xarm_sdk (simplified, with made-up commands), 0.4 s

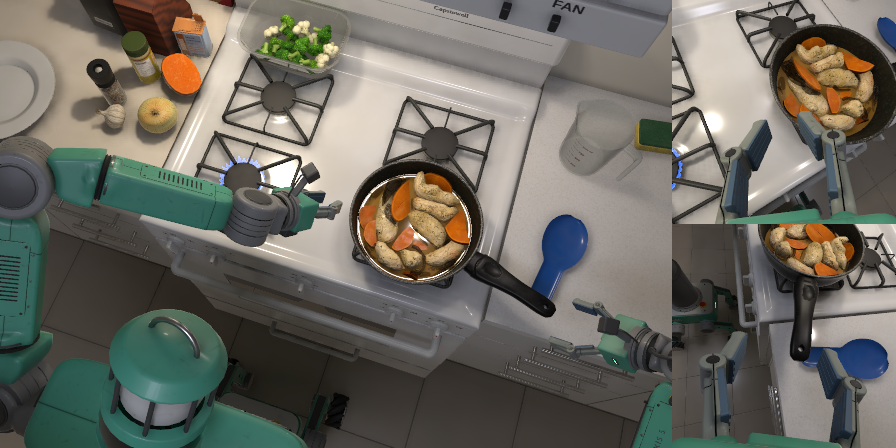R 428 -563 186, 23 67 -70, 95 -32 0, 70. L 513 -89 193, 56 -39 -73, -31 -92 25, 30. Base. Camera 99 -255 1282, 33 12 -94, 31 -95 -1
right.set_servo_cartesian([428.4, -562.9, 185.9, 180.0, -45.3, 71.3])
right.set_gripper_position(516)
left.set_servo_cartesian([513.0, -89.0, 192.8, 161.2, -39.6, -6.4])
left.set_gripper_position(217)
base.move(0.0, 0.0, 0.0)

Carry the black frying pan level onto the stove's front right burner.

right.set_servo_cartesian([428.7, -560.4, 186.8, 180.0, -45.3, 71.3])
left.set_servo_cartesian([513.2, -87.3, 192.3, 161.2, -39.6, -6.4])
base.move(0.1, 0.1, 0.0)
